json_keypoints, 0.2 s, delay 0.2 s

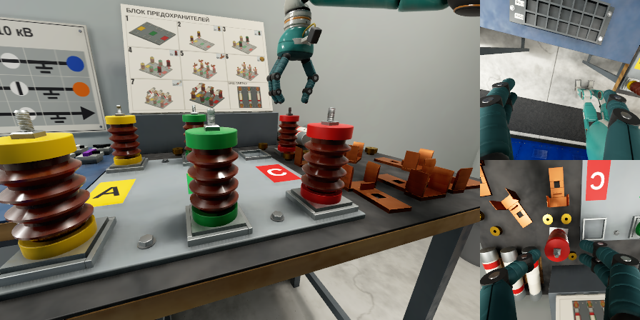R 567 -392 155, -1 0 -100, 17 99 0, 57, tips 0 -38 145, 12 37 146, -12 36 147. L 478 406 298, 0 0 -100, 0 -100 0, 126, tips 0 75 145, 12 -74 147, -12 -74 147. Base. Camera 180 -43 143, 85 -44 -30, -46 -89 0
{"right": {"points": [568.6, -391.6, 274.8, 560.6, -429.6, 154.9, 573.7, -353.5, 154.8], "thumb": [0.0, -37.8, 145.1], "index": [11.5, 36.6, 146.3], "middle": [-11.5, 36.4, 146.5]}, "left": {"points": [478.5, 405.3, 418.2, 478.2, 332.5, 298.1, 478.0, 478.6, 298.4], "thumb": [0.0, 75.1, 145.4], "index": [11.5, -74.0, 146.6], "middle": [-11.5, -74.0, 146.6]}, "base": [0.0, 0.0, 0.000]}

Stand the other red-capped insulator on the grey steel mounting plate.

{"right": {"points": [582.3, -398.6, 272.4, 574.7, -437.9, 152.8, 588.7, -361.7, 152.0], "thumb": [0.0, -37.8, 145.2], "index": [11.5, 36.4, 146.3], "middle": [-11.5, 36.8, 146.5]}, "left": {"points": [478.1, 405.5, 418.3, 477.7, 332.6, 298.2, 477.6, 478.7, 298.4]}, "base": [0.2, -0.1, 0.000]}
